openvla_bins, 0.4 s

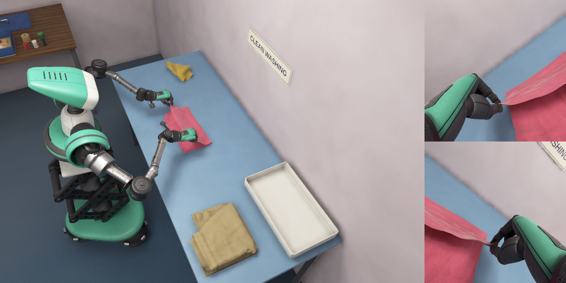R -106 -9 1857, 31 46 83, 83 -56 0, 0, tips 13 41 122, 17 49 124, 6 45 63, -10 43 56, -22 42 51. L -259 -237 2045, 33 45 83, -82 57 2, 0, tips 15 -37 126, 17 -50 125, 6 -45 63, -10 -43 56, -22 -42 51. Base. Camera 2320, 2 -63 -77

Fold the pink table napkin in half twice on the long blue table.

120 138 131 136 140 118 1 128 128 128 128 128 128 128 128 128 128 128 128 128 128 128 119 142 137 140 144 115 0 128 128 128 128 128 128 128 128 128 128 128 128 128 128 128 128 128 128
